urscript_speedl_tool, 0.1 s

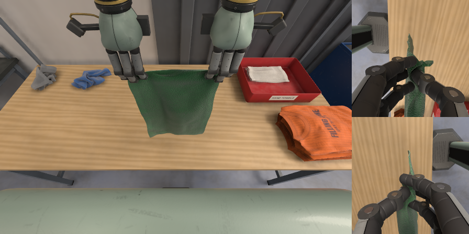R 105 249 293, 0 100 0, 0 0 -100, 4, tips 0 -9 144, 23 -6 143, 0 13 147, -23 2 146. L -103 251 291, 0 100 0, 1 0 100, 3, tips 0 11 144, 23 0 145, 0 -10 146, -23 2 145. Base. Head 0 57. Camera 1494, 0 84 54, 100 0 0

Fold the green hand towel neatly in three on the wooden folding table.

speedl(in_tool([-0.004, 0.038, 0.005, 0.03, 0.01, -0.09]), a=5) # right
rq_move(255) # right
set_thumb([0.000, 0.000, 0.000]) # right
set_index([0.000, 0.000, 0.000]) # right
set_middle([0.000, 0.000, 0.000]) # right
set_ring([0.000, 0.000, 0.000]) # right
speedl(in_tool([-0.006, -0.035, 0.006, 0.00, 0.00, 0.00]), a=5) # left
rq_move(255) # left
set_thumb([0.000, 0.000, 0.000]) # left
set_index([0.000, 0.000, 0.000]) # left
set_middle([0.000, 0.000, 0.000]) # left
set_ring([0.000, 0.000, 0.000]) # left
set_base([0.047, -0.005, 0.00])
set_head([0.00, 0.00])
